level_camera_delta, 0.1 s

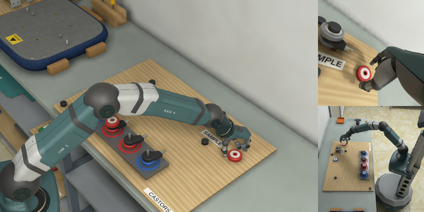R 257 1218 1159, 0 100 0, 94 0 33, 39, tips 15 9 124, 15 84 125, 6 43 74. Base. Camera 1264, 0 66 75, 100 0 0

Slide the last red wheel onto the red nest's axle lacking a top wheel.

R500513500500500500496t500505500i500495500m500500500 B500500500
